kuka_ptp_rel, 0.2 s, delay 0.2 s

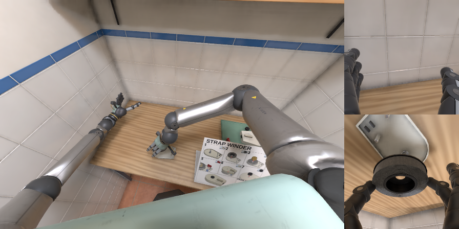R joints 76 22 -108 111 -56 -37 43, 452 4 95, 30 21 -93, -60 80 -1, 82, tips 0 -53 145, 23 78 145, 0 47 146, -23 78 145. L joints 30 33 -45 68 1 22 130, 763 173 204, 82 -58 3, -58 -82 -6, 126, tips 0 76 145, 23 -74 147, 0 -74 147, -23 -74 147. Torso joints 865. Camera 131 -12 766, 62 -12 -77, -18 -98 0

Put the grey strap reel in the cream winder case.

R: GRIP(67.3)
